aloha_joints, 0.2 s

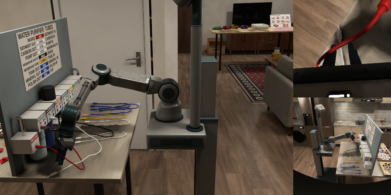R joints -2 72 71 90 -88 60 54, 547 429 63, 28 21 -94, 62 -78 0, 27. Torso joints 555. Base. Camera 22 1564 768, 10 -94 -33, -100 -9 -4
[-0.033, 1.248, 1.246, 1.564, -1.536, 1.040, 0.947, 0.25, 0.555, 0.000, 0.000, 0.000]

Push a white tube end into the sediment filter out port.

[-0.077, 1.287, 1.221, 1.491, -1.542, 1.026, 0.913, 0.22, 0.555, 0.000, 0.000, 0.000]
